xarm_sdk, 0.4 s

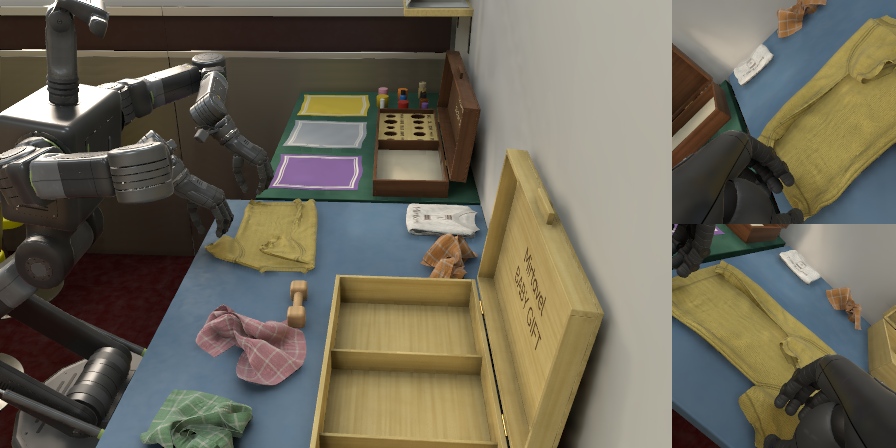R 364 -47 854, 0 0 -100, 99 12 0, 27, tips 15 26 124, 21 67 125, 4 68 125, -13 68 122, -28 70 110. L 418 171 854, 0 0 -100, -99 12 0, 23, tips 15 -28 124, 21 -65 126, 4 -66 125, -13 -66 122, -27 -68 110. Base. Camera 767 -1340 1561, -8 88 -47, 100 8 -1
right.set_servo_cartesian([364.4, -47.5, 853.7, 179.9, 0.1, 96.7])
right.set_gripper_position(239)
right.move_thumb(15.1, 25.8, 124.2)
right.move_index(20.9, 67.4, 125.0)
right.move_middle(4.3, 68.1, 125.2)
right.move_ring(-12.6, 68.3, 121.8)
right.move_little(-27.8, 69.9, 109.6)
left.set_servo_cartesian([417.8, 170.7, 854.0, -179.8, 0.1, -97.2])
left.set_gripper_position(202)
left.move_thumb(15.1, -27.8, 124.4)
left.move_index(20.7, -65.2, 125.7)
left.move_middle(4.0, -66.1, 125.2)
left.move_ring(-12.5, -66.2, 121.8)
left.move_little(-27.3, -67.9, 109.7)
base.move(0.0, 0.0, 0.0)

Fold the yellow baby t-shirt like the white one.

right.set_servo_cartesian([360.7, -47.8, 822.2, 179.9, 0.1, 96.8])
right.set_gripper_position(234)
right.move_thumb(15.3, 25.8, 124.2)
right.move_index(20.9, 67.0, 125.0)
right.move_middle(4.3, 68.2, 125.1)
right.move_ring(-12.5, 68.4, 121.7)
right.move_little(-27.8, 70.1, 109.6)
left.set_servo_cartesian([414.6, 169.6, 821.5, -179.8, 0.1, -97.2])
left.set_gripper_position(200)
left.move_thumb(15.2, -27.4, 124.2)
left.move_index(20.8, -65.4, 125.5)
left.move_middle(4.1, -65.6, 125.2)
left.move_ring(-12.5, -66.2, 121.7)
left.move_little(-27.1, -67.2, 109.7)
base.move(-0.1, 0.2, 0.0)
